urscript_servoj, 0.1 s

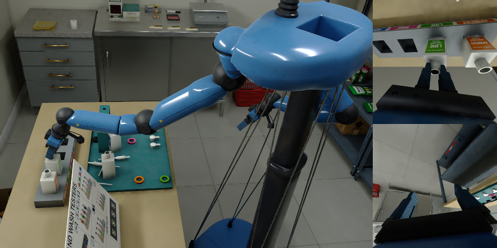R joints -4 -60 143 -3 -52 5, 211 -215 129, 52 0 -85, 0 100 0, 94. L joints 35 44 49 1 -68 -1, 643 612 145, 34 23 -91, -56 83 0, 23. Torso joints 793. Base. Camera -500 1137 1160, 51 -63 -58, -74 -67 7
servoj([-0.0710, -1.0505, 2.4985, -0.0508, -0.9015, 0.0920]) # right
rq_move(0) # right
servoj([0.6167, 0.7634, 0.8524, 0.0128, -1.1909, -0.0245]) # left
rq_move(193) # left
set_torso([0.793])
set_base([0.000, 0.000, 0.0000])

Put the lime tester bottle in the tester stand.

servoj([-0.0688, -1.0509, 2.4984, -0.0494, -0.9008, 0.0893]) # right
servoj([0.6168, 0.7625, 0.8407, 0.0129, -1.1774, -0.0247]) # left
rq_move(255) # left
set_base([0.000, 0.000, -0.0003])
